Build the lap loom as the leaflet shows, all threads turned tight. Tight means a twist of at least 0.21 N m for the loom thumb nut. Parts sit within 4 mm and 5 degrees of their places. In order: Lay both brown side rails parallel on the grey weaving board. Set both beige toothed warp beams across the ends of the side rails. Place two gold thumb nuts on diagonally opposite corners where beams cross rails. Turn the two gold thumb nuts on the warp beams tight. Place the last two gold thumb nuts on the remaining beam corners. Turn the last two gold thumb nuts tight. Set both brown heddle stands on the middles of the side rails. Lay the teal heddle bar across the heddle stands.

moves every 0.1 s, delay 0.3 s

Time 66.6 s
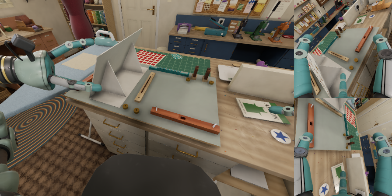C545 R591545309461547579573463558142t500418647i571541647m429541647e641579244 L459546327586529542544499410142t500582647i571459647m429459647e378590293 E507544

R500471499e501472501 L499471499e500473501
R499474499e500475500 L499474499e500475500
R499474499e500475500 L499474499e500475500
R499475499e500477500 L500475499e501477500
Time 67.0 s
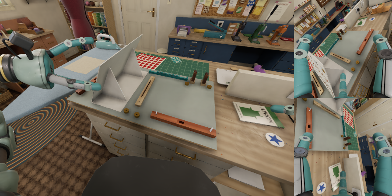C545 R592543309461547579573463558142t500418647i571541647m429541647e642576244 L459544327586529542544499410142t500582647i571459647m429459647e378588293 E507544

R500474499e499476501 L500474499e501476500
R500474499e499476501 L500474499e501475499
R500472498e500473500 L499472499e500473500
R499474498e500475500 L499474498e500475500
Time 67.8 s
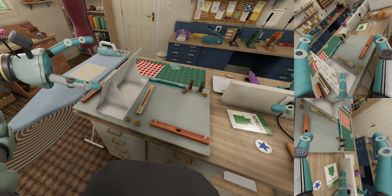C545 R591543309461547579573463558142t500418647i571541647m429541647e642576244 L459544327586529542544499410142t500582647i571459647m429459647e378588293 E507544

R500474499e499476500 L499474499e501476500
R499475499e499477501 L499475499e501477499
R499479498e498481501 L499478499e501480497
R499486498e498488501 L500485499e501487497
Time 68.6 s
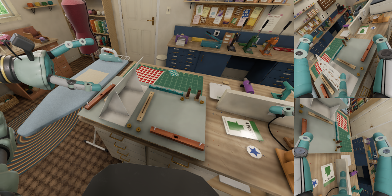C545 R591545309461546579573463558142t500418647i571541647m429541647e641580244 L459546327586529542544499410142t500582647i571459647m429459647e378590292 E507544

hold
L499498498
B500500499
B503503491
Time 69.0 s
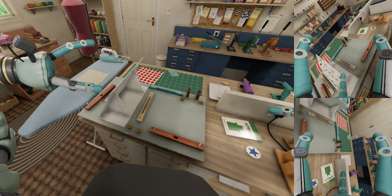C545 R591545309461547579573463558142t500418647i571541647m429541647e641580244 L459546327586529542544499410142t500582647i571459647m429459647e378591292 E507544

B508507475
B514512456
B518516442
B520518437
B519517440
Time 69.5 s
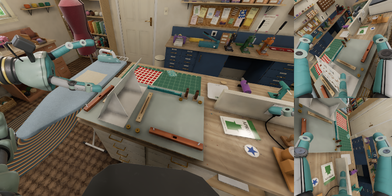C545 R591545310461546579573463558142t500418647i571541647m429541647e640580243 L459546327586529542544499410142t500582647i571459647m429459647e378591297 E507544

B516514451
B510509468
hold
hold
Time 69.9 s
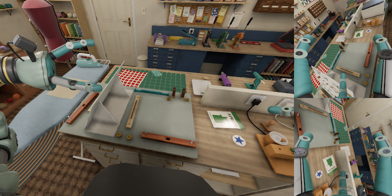C545 R592545309461547579573463558142t500418647i571541647m429541647e641579241 L460546327586529542544498410142t500582647i571459647m429459647e379590294 E507544

hold
hold
hold
hold
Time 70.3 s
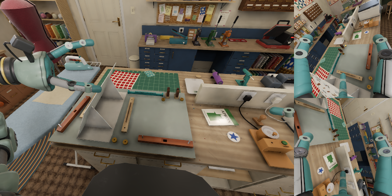C545 R592545308461546579573463558142t500418647i571541647m429541647e641579243 L459546326586529542544499410142t500582647i571459647m429459647e378590292 E507544

hold
hold
hold
hold
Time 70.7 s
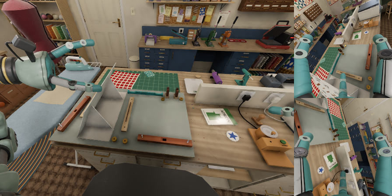C545 R592545309461547579573463558142t500418647i571541647m429541647e641579244 L459546327586529542544498410142t500582647i571459647m429459647e378590292 E507544

hold
hold
R499502503497500502500t500506500i495497500m505497500 L496502507499499503500t500494500i495503500m505503500
R499505506494500503500t500512500i490494500m510494500 L492506516498497506500t500488500i489506500m511506500
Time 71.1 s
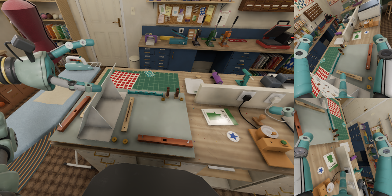C545 R591545309461546579573463558142t500418647i571541647m429541647e641579244 L459546327586529542544499410142t500582647i571459647m429459647e378590292 E507544

R498509510490499506500i490494500m510494500 L486510527496495510500t500488500i490506500m510506500
R496513512487499507500t500509499i491495499m509495499 L481515535495493513500t500491500i491505500m509505500
R491520514484500510500t500506500i491495500m509495500 L476520541495492515500t500494500i491506500m509506500
R487526515482501510500t500506500i490495500m510495500 L472525545495492516500t500495500i490506500m510506500e490478498
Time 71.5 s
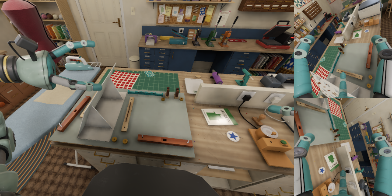C545 R591547311460549577574467559131t500427647i564537647m436537647e641578244 L458548331584534543546499411131t500574647i564463647m436463647e376587292 E507544

R482531515481502511500t500506500i490494500m510494500 L468529545495492516500t500495500i490506500m510506500
R477535514480502511500t500507500i490494500m510494500e493511520 L466532543496491515500t500494500i490505500m510505500
R473538513480503511500t500507500i490494500m510494500e490518524 L464534539497491514500t500493500i490505500m510505500
R471540512481504511500t500508500i490494500m510494500 L463536536498492512500t500492500i490506500m510506500
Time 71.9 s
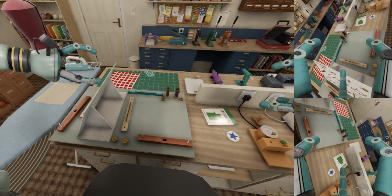C545 R588555316453559566576488564108t500435647i553531647m447531647e641578247 L449556346572551547553503415108t500565647i553470647m447470647e371579290 E507544

R469543511481504511500t500508500i490494500m510494500 L461539532499493511500t500491500i490506500m510506500
R467545510481504510500t500509500i490494500m510494500 L460541529500493510500t500491500i490506500m510506500
R464546509480505510500t500509500i490494500m510495500e480529523 L460542526501493509500t500491500i490506500m510506500
R462547508480505510500t500509500i495497500m505497500e476532523 L460544524501493508500t500491500i489506500m511506500
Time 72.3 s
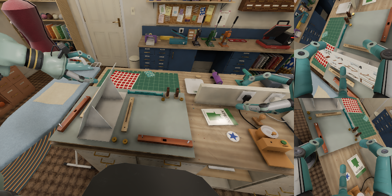C545 R579569320447566553578515560085t500444647i541524647m459524647e637585255 L436569360558564551560508421086t500557647i541476647m459476647e369577287 E507544

R460548507481506509500t500512500i496498500m504498500e473535522 L460545521502493507500t500489500i491505500m509505500e499514487
R459548506481506509500t500508500i499499500m501499500e471536518 L460546519502493507500t500488500i495503500m505503500e499516487
R458548504481507508500t500507499i488493497m512493497e469536516 L460546516503493506500t500487500i497502500m503502500e500518486
R457548503481507508500t500503500i499500500m501499500 L460547514504493506500t500497499i498502499m502502499
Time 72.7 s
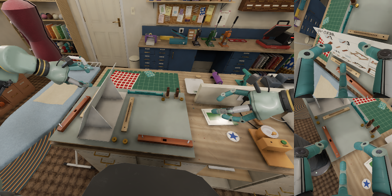C545 R566586324441570539578539549063t500455647i532518647m468519647e629596262 L422585370546569556565516426060t500546647i530483647m470483647e367579282 E507544

R456548502482507507500t500507499i492496498m508495498 L460547512505493505500t500493498i488507496m512507496
R456547502482507507500t500502500i505503501m495503501 L459548511505493505500t500496500i499500500m501500500
R456546502482507507500 L459548509505493504500t500493499i494503498m506503498
R456546501482507507500m495503501e460534505 L459549507505492504500t500487496i489506495m511506495e508527488
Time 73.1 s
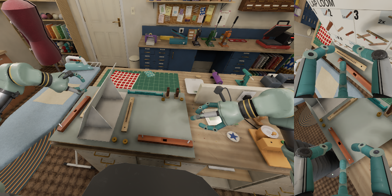C545 R550604325436572527577556531049t500463646i526515646m474515646e618609267 L407602377537570562570523432046t500534647i525486647m475486647e367586276 E507544

R456546501483507506500e458533503 L460549506506492504500t500499500i504498501m496498501
R457545500483507506500e457531500 L461548504507492505500
R462542500486507504500 L467545502506493505500t500506503
R470538499489506504500 L475541500505494504500
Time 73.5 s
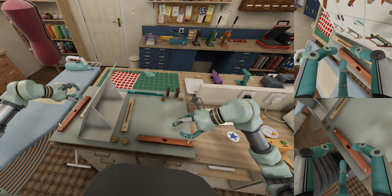C545 R534621326432571516573567511053t500465646i530517647m470517647e605620268 L392620381528567569574531440024t500524644i516491643m484491643e369594270 E507544

R483532499493504502500 L486533499
R493525499 L494525499
R499514499 L499513499
hold
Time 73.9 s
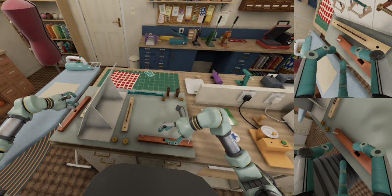C545 R521637326429570509569572493054t500465646i530518647m470517647e594628266 L380637382519563575577538449041t500529647i525486646m475486646e373602267 E507544

L501499499
hold
hold
hold
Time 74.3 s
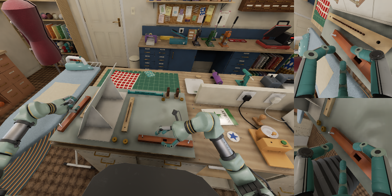C545 R519642326429570509569572491054t500465646i530518647m470517647e593630265 L379642382518563575577539449042t500529647i525486646m475486646e374604267 E507544

hold
R502498498 L502496498
L502495498
R502498498
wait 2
R501499499 L501499498
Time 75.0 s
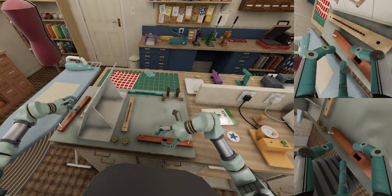C545 R520642326429570509569572491054t500465646i530518647m470517647e593629265 L379641382518563575577539449042t500529647i525486646m475486646e374604267 E507544

R501505499 L501505498
R500512500 L502512498
R500518499e493506494 L502518498
R500519500e493507493 L502519498
R501517499e494506494 L502517498
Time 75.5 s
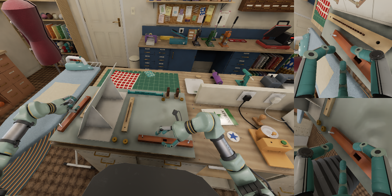C545 R520643326429570509569572491054t500465646i530518647m470517647e593630264 L379642382518563575577539449042t500529647i525486646m475486646e375605267 E507544

R501515499 L501515498
R500509498 L501508499
L501503499
hold
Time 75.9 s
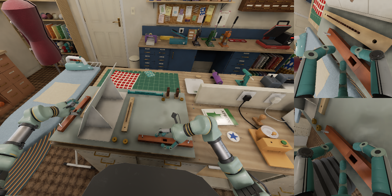C545 R520649326429570509569572491054t500465646i530518647m470517647e591632261 L380649382518563576577539449042t500529647i525486646m475486646e377608267 E507544

R501499499
hold
Rt500503500i496498500m504498500 Lt500495500i497502500m503502500
Rt500511500i490494500m510494500 Lt500488500i490506500m510506500
Ri490494500m510494500 Lt500488500i490506500m510506500
Rt500511500i490494500m511494500 Lt500500499i489506500m500500499
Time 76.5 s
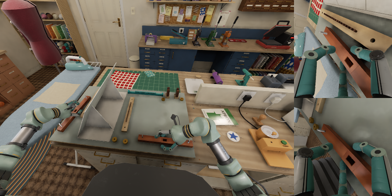C545 R519651326429570509569572491054t500465646i530518647m470517647e591632261 L380651382518563575577539449041t500529647i525486646m475486646e377608267 E507544

Rt500511500i498499500m511494500 Lt500495498i498501499m505505497
Rt500511500i501501499m500500499 Lt500490496i494503496m512509494
Rt500500499i493497497m506498497 Lt500484494i490506493m518512492
Rt500501497i486494494m511495493 Lt500484493i489506492m519513490
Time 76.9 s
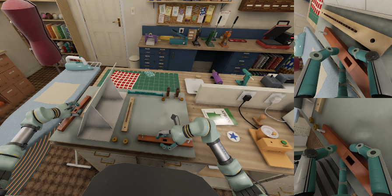C545 R520651326429570509569572491033t500477646i523512648m478512648e591632261 L380651382518563575577539449029t500524648i515492647m477485648e377608267 E507544

Rt500504495i480490491m517491491 Li492505495m517515491
Rt500507496i481490491m518491491 Li497502498m515517491
hold
Rt500501500
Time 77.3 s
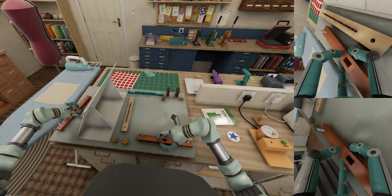C545 R520651326429570509569572491028t500482645i523511646m479510646e591632261 L380651382518563575577539449020t500522647i507496641m481484647e378608267 E507544

Li497501499m514518491
Ri482496493 Le498496502
Le494490502
Li498500499m514519491e489484503
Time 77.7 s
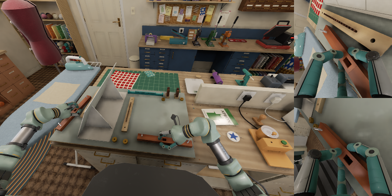C545 R520651326429570509569572491022t500487642i522506645m479506645e591632261 L380651382518563576577539449020t500522647i506496641m481484647e377608267 E507544

Le488481504
R501495499 L501494499e488480504
R501486499 L501485498e488479503
R505476499500499500500m517497493 L502475497500500498500m514520491e487479500
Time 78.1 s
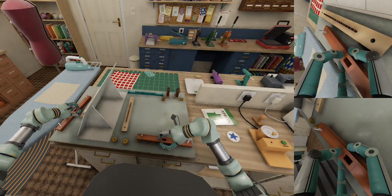C545 R520651326429570509569572491022t500487642i522507646m479506645e591632261 L380652382518563576577539449020t500522647i506496641m480485647e374604268 E507544

R515468499500497499500 L505466493499501494500e487479498
R528465500498494498500 L509462490497501489500
R543465501497491497500 L513461486495501484500i499499500m514520490
R553467500495489496500e539463521 L516465484493501481500
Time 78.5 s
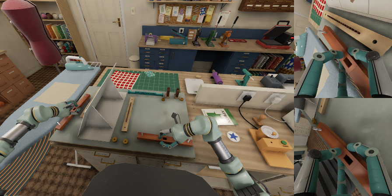C545 R521645326429570508569572492022t500487642i522507646m479506645e593630263 L380645381519563575578537449020t500522647i506496640m479485647e369596267 E507544

R558469499495489496500 L517467483493501479500
R559470498495489496500t500501499 L517468483493502478500
R558470497495490496500 L515468483493501478500i499503499m515519490
R558471495495491496500e535458506 L515467484492501479500i500501500
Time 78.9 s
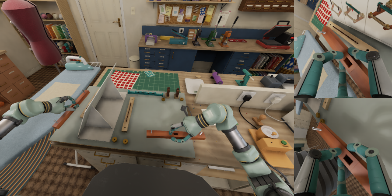C545 R538634326432573496573568497022t500487642i522507646m479506645e607618270 L385633377534562570583515447020t500522647i505495640m479486647e365589264 E507544

R558471492496492497500 L515467484492501479500
R559472489496492498500 L516467485492501479500
R559473487496493498500 L515467485492501479500
R559473484497494498500 L516467486491501479500i499500500m514520490
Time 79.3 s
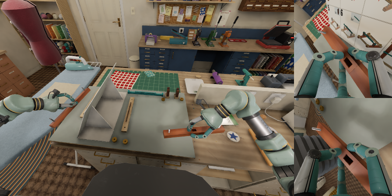C545 R558624325436575484576565502022t500487642i522507646m479506645e620603272 L391622371551558564583488446020t500522647i505496640m479486647e363585262 E507544

R557475480498496499500e527464482 L515468487491501479500
R556476476e526466475 L515468488491501479500
R555478472e524469470 L514468489491501479500
R554478468499501501500e523468465 L515468489490500480500
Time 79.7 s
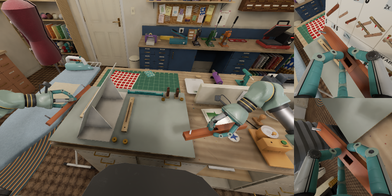C545 R579614320439576477577564505022t500487642i522507646m479506645e631588267 L396610367565549558576461448020t500522647i505496640m479486647e362583261 E507544

R552479465500503502500e521470459 L515468490490500480500i499499500m514521490
R551481462501506503500 L515469490489501480500
R549483461502509503500 L515469492489501480500
R542487465503513504500 L514469493489501480500
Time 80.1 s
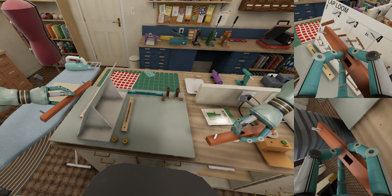C545 R598607309438575477576565504022t500487642i522507646m479506645e640577254 L402599363576538553563437454020t500522647i505496640m479486647e361582262 E507544

R529493477503517505500i481496492 L515470494489501480500
R514501490503520505500 L514470495489501480500i500501500
R500507501503521505500 L515471495489501480500
R490512507503521505500 L515471496488501481500i499503499m515519490
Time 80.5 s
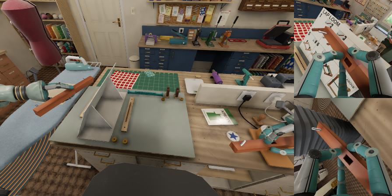C545 R613602298432572489573568495022t500487642i522507646m479506645e645564235 L407588361585524547544418463020t500522647i504495640m479486647e362582263 E507544

R485515511504521505500 L515472496488501481500
R482517511504522505500m518497493 L516472497488502481500i500500499m515520490
R480519510504522505500 L517472497487502481500
R479520509504522505500 L518472497487502481500
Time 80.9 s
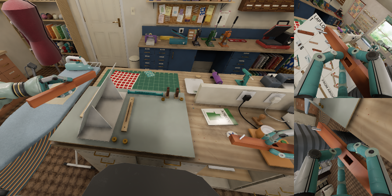C545 R612606301427568509565573480022t500487641i522507646m479506645e645549227 L413578360589510544523406476020t500522647i505496640m479486647e363584265 E507544

R478521510505522504500 L518472497487502482500i499501500
R478521511504522504500 L518473497487502482500
R476522512504522504500 L518473498487503482500
R475524514504522503500 L519474499486503482500i501500500
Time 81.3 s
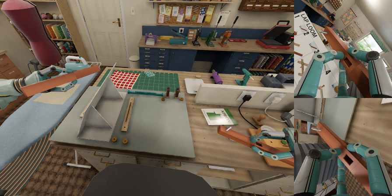C545 R605614306429563532554578468022t500487641i522507646m479506646e645543224 L419568360591496541500400491020t500522647i505496640m479486647e364587267 E507544

R474526517504522502500 L519474500486503483500
R476525517503520502500 L518476499487503485500
R482519513503515501500 L513481499490502488500t500486494i499501499
R488512508502510501500 L509487499493501492500
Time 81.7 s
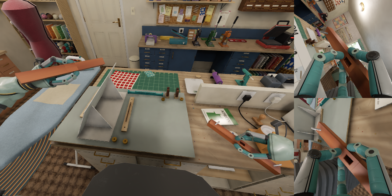C545 R596623312438558553541581458022t500487641i522507646m479506646e645547224 L426558360590483540478403509019t500522647i505496640m479486647e366589269 E507544

R492508505502507500500 L506491498495501494500
R493507504502507501500t500500501 L505492498496501495500
R493507504502507501500 L505492499496501495500i501499501m515520489
R493508504502507501500 L505491499496501495500i500501500
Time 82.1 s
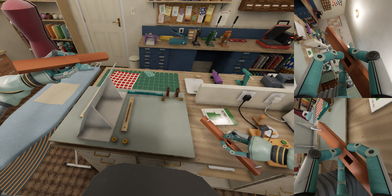C545 R591629316446556563532583455022t500487641i522507646m479506646e645555226 L430553360589477540467408519019t500522647i504497639m479486647e366589270 E507544

R489512506502508501500 L508488499494502494500
R483519511503513501500e497533513 L513483500491503490500
R475524517504518502500e493547521 L518478501487504487500
R470526521504521503500e489558523 L520475501485504485500
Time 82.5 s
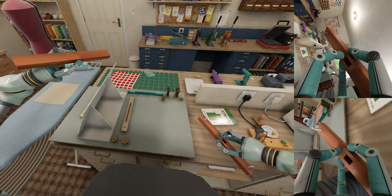C545 R588632319451553569527585454022t500487642i522507646m479506646e645561227 L432550360588473540461411525019t500522647i505497640m479486647e367590271 E507544

R468523525502522503500e483563529 L520474502484504485500
R465516531499522502500 L520474502483505485500
R462507536495521500500t500500499 L520475502483505486500i500499501
R460499537490519499500 L520476502483506486500i499500500
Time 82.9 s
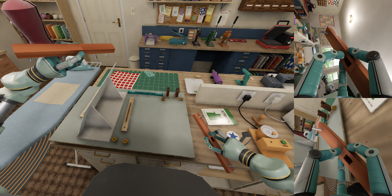C545 R579641327467549581513587453022t500487642i522507646m479506646e642579235 L439542361584466541449425542019t500522647i505498640m479486647e368589275 E507544

R460493536487518497500 L520477502483506487500
R459489533486517496500 L520478502483506487500i500499500
R461489529487516495500 L520479502482506488500
R465494523489514495500 L520481502482507488500
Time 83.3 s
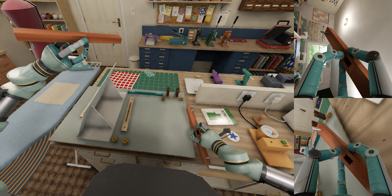C545 R566643340488556582500582443022t500487641i522507646m479506646e631598253 L446534363581460543441445560019t500522647i505497640m479486647e369586280 E507544

R473501516491511496500 L520483502482507488500i499501499
R485510508495507497500 L520485501482507488500
R495512503 L520488501482506489500
R501509499 L520491500482507489500
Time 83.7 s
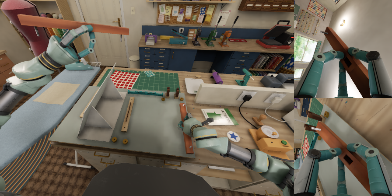C545 R553641349504568573493573432022t500487641i522507646m479506646e613610274 L453528364578458546440470574019t500522647i505496640m479486647e370581284 E507544

L519496500482506488500i501499501
L519500499482506488500
L518505499483505487500
Rt500500501 L518509498483505487500i499501499
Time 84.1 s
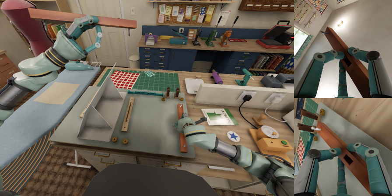C545 R551645350507569572492572431022t500487641i522507646m479506646e609612275 L460525365576457549444496583019t500522647i504497640m479486647e371578289 E507544

L517513498483504486500
L518516497483504486500
L519520496483503486500
L520524495483502486500i500499500m514520490
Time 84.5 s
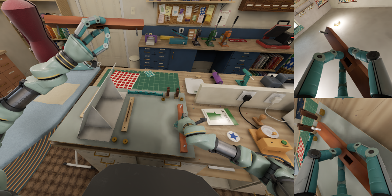C545 R552645350508569572492572431022t500487642i522507646m479506646e609612275 L466528365572457554451523584019t500523647i504497640m479486647e375583292 E507544

L520527495483501486500
L521530495483501486500i500501500m515519490
L522533495483500486500
L524538495483499486500
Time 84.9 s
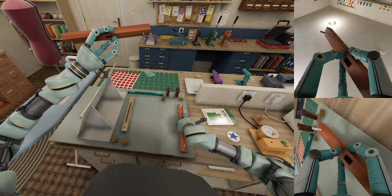C545 R552645350508569572492572431022t500487642i522507646m479506646e609612275 L472536365566457562460549578019t500523647i504496640m479486647e382595293 E507544

L526542495482497487500i500499500m514520490
L528545495482496487500
L529546495483496486500i499500500m514519490
L528547495485495485500
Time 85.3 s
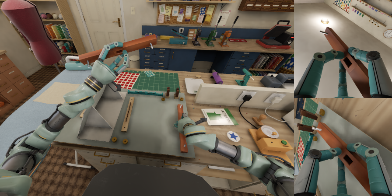C545 R552645350508569572492572431022t500487642i522507646m479506646e609612275 L480550364558460571469570564019t500523647i505497640m479486647e397613291 E507544

L523545497484496485500
L516540501483498487500i501500500m514520490e542527475
L508534504481500488500e524513485
L503531507480501489500i500501499m515519490e515507491
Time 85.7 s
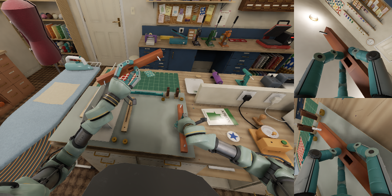C545 R551645350507569572492572431022t500487642i522507646m479506646e609612275 L489568363547466582481586547019t500523647i504497640m479487647e419632282 E507544

L501530507480501490500
L501529508480500490500
Rm518498492 L500527506480500490500
L498525505480499490500
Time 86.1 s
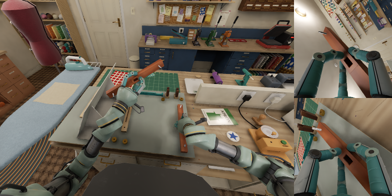C545 R551645350507569572492572431022t500487642i522507646m479506646e609612275 L491581366544481588494597524020t500523647i505497639m479487647e427637276 E507544

L497520502483500492500
R499498499 L497511501489500495500
hold
hold
